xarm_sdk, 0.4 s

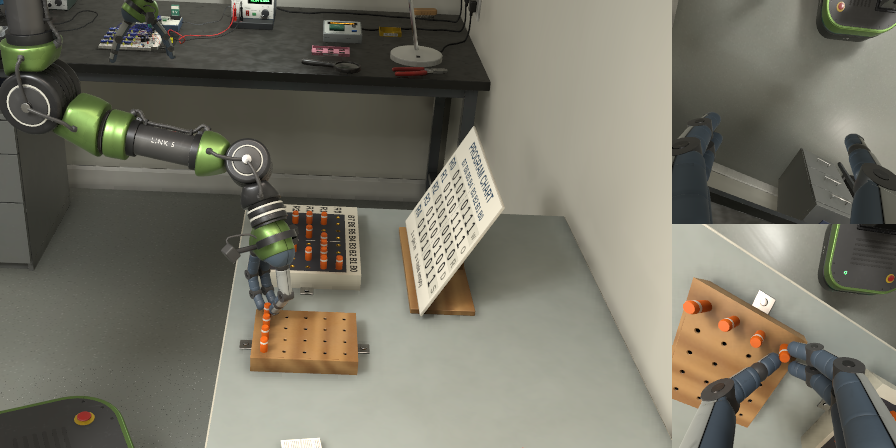R 388 -463 52, 0 0 -100, -21 98 0, 6, tips 0 -12 145, 12 12 147, -12 11 146. L 442 594 138, 0 0 -100, -100 0 0, 126, tips 0 75 145, 12 -74 147, -12 -74 147. Base. Camera -85 -1660 895, 39 79 -47, 91 -41 5
right.set_servo_cartesian([387.5, -463.0, 51.6, 180.0, -0.1, -168.1])
right.set_gripper_position(42)
right.move_thumb(0.0, -11.7, 145.4)
right.move_index(11.5, 12.3, 146.6)
right.move_middle(-11.5, 10.9, 146.1)
left.set_servo_cartesian([442.1, 593.5, 138.2, 179.9, -0.1, -90.0])
left.set_gripper_position(850)
left.move_thumb(0.0, 75.2, 145.4)
left.move_index(11.5, -74.1, 146.5)
left.move_middle(-11.5, -74.1, 146.5)
base.move(0.0, 0.0, 0.0)

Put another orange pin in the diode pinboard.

right.set_servo_cartesian([389.5, -461.8, 82.8, 180.0, -0.1, -168.1])
right.set_gripper_position(0)
right.move_thumb(0.0, -3.1, 141.6)
right.move_index(11.5, 4.1, 143.4)
right.move_middle(-11.5, 5.0, 144.2)
left.set_servo_cartesian([442.4, 593.4, 138.1, 179.9, -0.1, -90.0])
base.move(-0.1, -0.1, 0.0)
